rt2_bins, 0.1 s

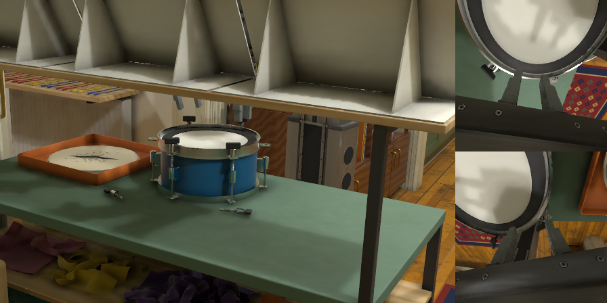R 437 -94 1019, -21 16 -96, 27 -94 -21, 46. L 467 117 1026, -1 0 -100, -100 -6 1, 30. Base. Camera 1733 1101 1386, -75 -61 -27, -64 77 3

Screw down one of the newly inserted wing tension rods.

0 125 126 127 118 125 94 149 138 132 125 128 129 149 186 128 128 128
